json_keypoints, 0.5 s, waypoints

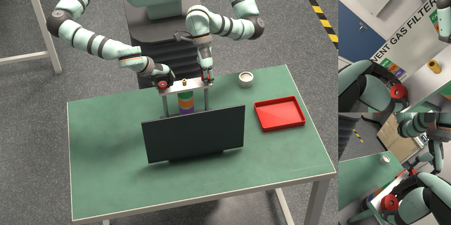R 480 -81 223, 0 0 -100, -19 98 0, 23, tips 12 22 104, 18 58 106, 3 56 105. L 480 68 223, 0 0 -100, -99 -13 0, 24, tips 13 -20 105, 18 -57 106, 3 -57 106. Base. Camera 1727 -169 1479, -66 5 -75, 17 98 -8
{"right": {"points": [480.0, -81.5, 342.8, 484.4, -102.4, 222.8, 476.2, -60.5, 222.8], "thumb": [12.5, 22.1, 104.0], "index": [17.9, 58.4, 105.6], "middle": [3.4, 56.4, 105.0]}, "left": {"points": [480.6, 67.9, 342.9, 458.3, 64.9, 223.0, 502.1, 70.5, 222.8], "thumb": [13.1, -20.2, 104.6], "index": [18.1, -56.5, 105.7], "middle": [3.3, -57.2, 105.8]}, "base": [0.0, 0.0, 0.000]}

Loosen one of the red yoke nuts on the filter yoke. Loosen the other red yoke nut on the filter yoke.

{"right": {"points": [477.4, -80.8, 344.2, 487.1, -103.2, 224.2, 467.0, -58.7, 224.2], "thumb": [12.5, 18.8, 104.5], "index": [17.1, 62.2, 105.8], "middle": [3.0, 60.0, 105.4]}, "left": {"points": [479.2, 68.0, 343.6, 455.8, 59.5, 223.6, 502.2, 76.6, 223.6], "thumb": [12.1, -17.3, 104.6], "index": [18.5, -59.4, 105.9], "middle": [3.0, -60.1, 105.9]}, "base": [-0.1, -0.1, 0.000]}
